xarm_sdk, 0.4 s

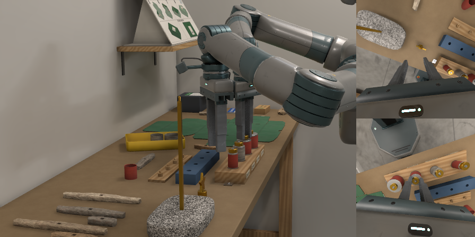R 407 121 892, 0 0 -100, 43 90 0, 24. L 405 462 943, 0 0 -100, 53 -85 0, 55. Base. Camera 47 1859 1290, 31 -93 -19, -95 -31 -2
right.set_servo_cartesian([406.6, 120.9, 892.0, 179.7, 0.1, 154.8])
right.set_gripper_position(161)
left.set_servo_cartesian([404.9, 462.2, 942.6, -179.9, 0.2, 31.7])
left.set_gripper_position(363)
base.move(0.0, 0.0, 0.0)

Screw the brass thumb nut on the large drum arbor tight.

right.set_servo_cartesian([406.5, 120.8, 892.6, 179.8, 0.1, 130.3])
right.set_gripper_position(261)
left.set_servo_cartesian([404.8, 462.1, 942.5, -179.9, 0.2, 31.7])
base.move(0.0, -0.1, 0.0)
